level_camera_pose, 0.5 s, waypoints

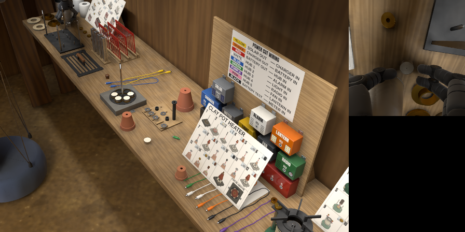R -788 1405 2852, -5 100 5, -77 0 -64, 44, tips 0 -34 159, 15 32 160, -15 32 160. Base. Camera 1439, 1 63 78, 100 -1 0
R303851963495600505423500436044t500500500i500500500m500500500 B500500500

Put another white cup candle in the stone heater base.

R304857963495600505423500436044
